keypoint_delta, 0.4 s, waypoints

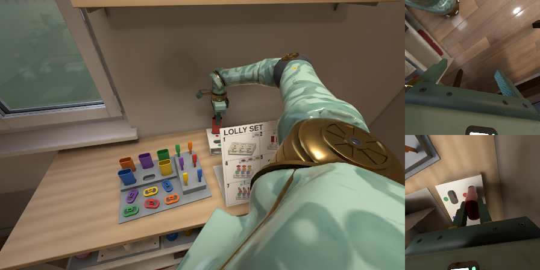R 70 483 625, 0 100 -1, -12 1 99, 24. L -470 617 -275, 0 100 0, -58 0 -81, 110. Base. Head -54 43. Camera 1416, 0 68 73, 100 0 0

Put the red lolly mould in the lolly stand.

R499539500497500524503499477 L500500500 B500500500 E500500
